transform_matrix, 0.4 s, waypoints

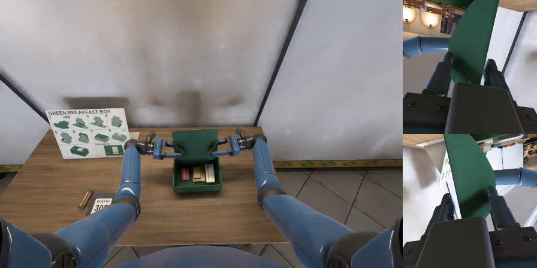R 557 -66 183, -6 98 -21, -100 -6 2, 55. L 546 110 181, 4 -98 -21, 100 4 -2, 50. Base. Camera 104 0 880, 62 0 -79, 0 -100 0
right matrix: -0.012 -0.998 -0.060 0.557 -0.211 -0.056 0.976 -0.066 -0.977 0.024 -0.210 0.183; gripper: 0.055
left matrix: -0.033 0.999 0.038 0.546 0.206 0.044 -0.978 0.110 -0.978 -0.024 -0.207 0.181; gripper: 0.050
base: 0.000 0.000 0.000

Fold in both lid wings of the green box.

right matrix: 0.011 -0.999 -0.048 0.560 -0.228 -0.049 0.972 -0.117 -0.974 0.000 -0.228 0.187; gripper: 0.070
left matrix: -0.015 0.999 0.038 0.539 0.214 0.041 -0.976 0.163 -0.977 -0.006 -0.214 0.180; gripper: 0.019
